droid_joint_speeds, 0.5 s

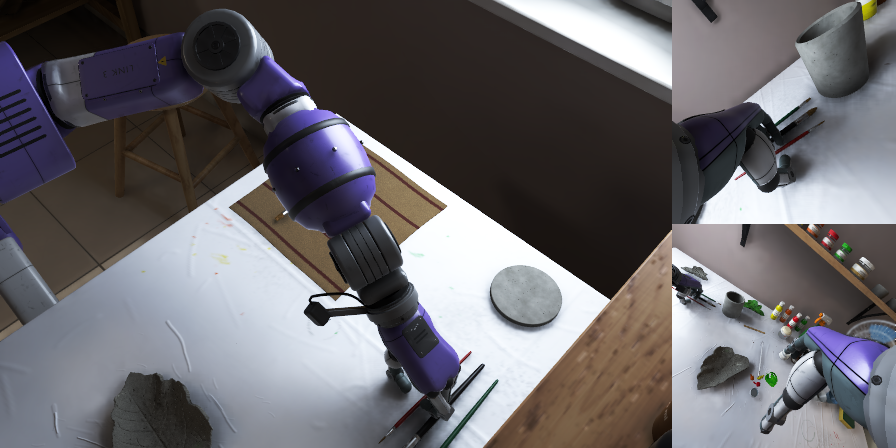R joints 162 16 -70 111 92 -109 94, 418 34 1026, 0 0 -100, 100 0 0, 96, tips 15 -12 123, 21 106 124, 4 106 125, -13 107 122. L joints -18 125 31 78 99 -26 25, 669 426 749, 6 1 -100, -100 -8 -6, 9, tips 17 -30 107, 18 -64 108, 6 -44 74, -10 -40 66. Torso joints 200. Base. Camera 874 122 1552, -48 39 -78, 63 77 0

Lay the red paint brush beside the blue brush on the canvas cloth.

[0.00, 0.00, 0.00, 0.00, 0.00, 0.00, 0.00, 0.00, 0.000, 0.000, 0.000, 0.000, 0.000, 0.000, 0.000, 0.000, 0.000, 0.000, 0.000, 0.000, 0.05, -0.03, -0.05, 0.07, -0.08, 0.02, 0.08, 0.91, 0.000, 0.000, 0.000, 0.000, 0.000, 0.000, 0.000, 0.000, 0.000, 0.000, 0.000, 0.000, 0.000, 0.000, 0.000, 0.000]
